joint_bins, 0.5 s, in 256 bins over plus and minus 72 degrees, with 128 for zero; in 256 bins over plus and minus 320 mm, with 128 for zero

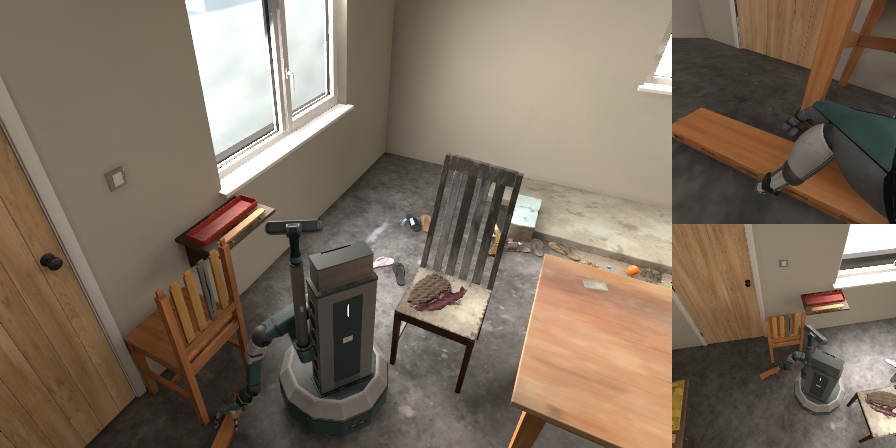R joints -92 100 72 -41 48, 5 581 49, -46 32 -83, 56 83 1, 85, tips 15 -3 124, 21 96 125, 4 97 126. Torso joints 170. Base. Camera -1232 518 2070, 74 -32 -58, -40 -91 -1

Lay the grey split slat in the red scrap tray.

128 127 130 127 128 225 128 128 128 128 128 128 128 128 128 147 128 128 128
